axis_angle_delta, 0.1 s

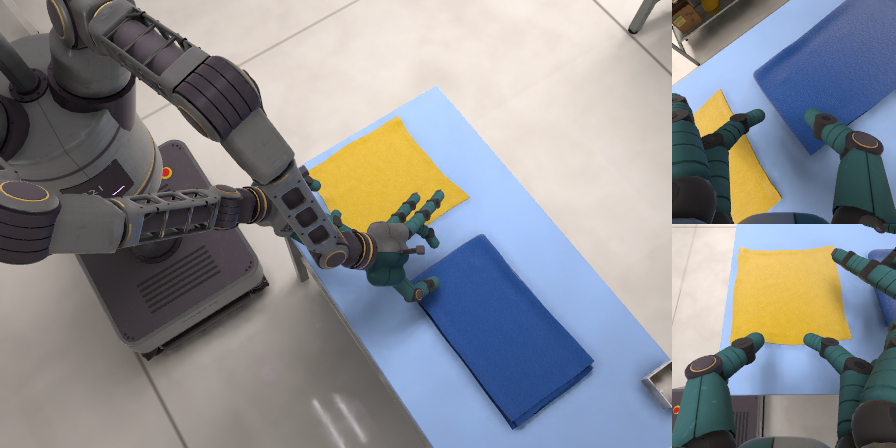R 472 456 890, 1 67 -74, 100 0 1, 68, tips 0 -50 232, 37 165 206, 0 47 234, -37 164 207. L 748 595 860, 27 66 -71, 81 -55 -20, 68, tips 0 50 232, 37 -160 211, 0 -46 235, -37 -163 207. Camera 1093 176 2396, -34 17 -93, 54 84 -5

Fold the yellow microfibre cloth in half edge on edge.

right position: 0.0 0.0 0.0; rotation: -0.59 0.49 0.64 0.1; gripper: 6.8; thumb: 0.0 0.0 0.0; index: 0.0 -0.1 0.1; middle: 0.0 0.0 0.0; ring: 0.0 0.0 0.0
left position: -1.5 1.2 2.2; rotation: -0.29 -0.45 0.84 5.4; gripper: 6.7; thumb: 0.0 -0.1 0.0; index: 0.0 -0.7 -0.6; middle: 0.0 0.1 0.0; ring: 0.0 -0.1 -0.1
